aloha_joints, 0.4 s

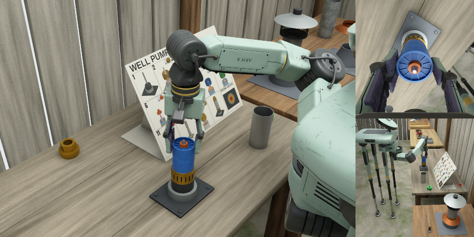R joints 58 106 -61 123 -60 104 -55, 561 47 165, 0 0 -100, -79 -62 0, 53. Torso joints 572. Base. Camera 4 546 740, 63 -54 -56, -64 -77 2
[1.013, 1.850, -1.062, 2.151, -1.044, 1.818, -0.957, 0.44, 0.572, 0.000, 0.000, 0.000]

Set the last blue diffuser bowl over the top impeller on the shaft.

[1.014, 1.848, -1.064, 2.155, -1.047, 1.815, -0.956, 0.57, 0.572, 0.000, 0.000, 0.000]
